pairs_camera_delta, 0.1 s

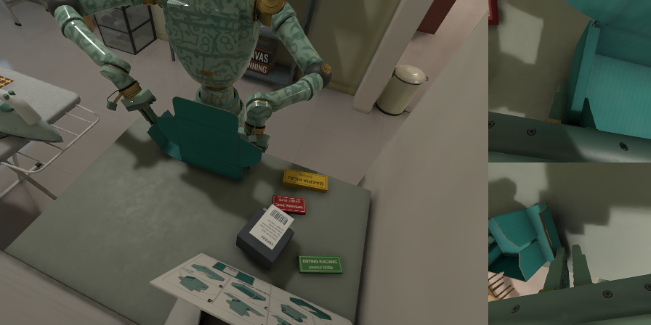R -319 -142 940, 39 71 58, -84 2 54, 10. L 9 6 914, -17 85 50, -93 -30 19, 9. Base. Camera 1532, 6 -61 -79

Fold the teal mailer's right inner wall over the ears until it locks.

R: position x=+28 y=-7 z=-27 rotation rx=+0.2 ry=+0.9 rz=-1.2 grip=+15 | L: position x=-2 y=+8 z=+13 rotation rx=+0.2 ry=-0.4 rz=+0.7 grip=-2
